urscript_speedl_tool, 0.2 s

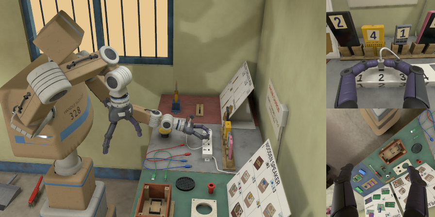R -144 663 986, 0 100 0, 72 0 69, 126, tips 0 -74 146, 0 74 147. L 239 990 1534, 96 27 -10, -10 0 -99, 11, tips 0 15 130, 0 -13 130. Base. Camera 1854, 0 48 88, 100 1 0

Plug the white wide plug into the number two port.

speedl(in_tool([0.000, 0.000, 0.000, 0.00, 0.00, 0.00]), a=5) # right
rq_move(0) # right
set_thumb([0.000, 0.000, 0.000]) # right
set_index([0.000, 0.000, 0.000]) # right
speedl(in_tool([-0.015, 0.000, 0.004, 0.00, 0.00, 0.00]), a=5) # left
rq_move(255) # left
set_thumb([0.000, 0.000, 0.000]) # left
set_index([0.000, 0.000, 0.000]) # left
set_base([0.000, 0.000, 0.00])
